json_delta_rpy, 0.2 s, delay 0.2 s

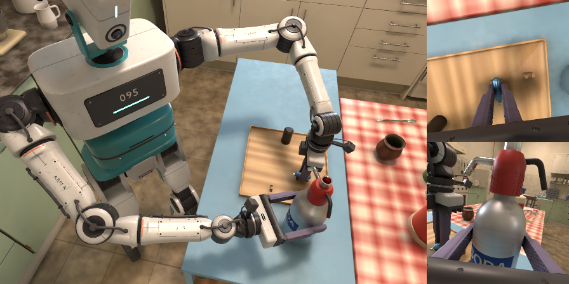R 581 275 949, 37 92 -11, 93 -37 0, 96. L 456 420 840, 0 0 -100, 65 -76 0, 17. Base. Camera 695 -151 1677, -50 38 -78, 60 80 0

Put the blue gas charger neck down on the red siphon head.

{"right": {"grip": 0.67}, "left": {"position": {"x": 0.3, "y": -0.4, "z": 16.5}, "rotation": {"roll": -0.3, "pitch": -0.2, "yaw": -0.3}, "grip": 0.00}}
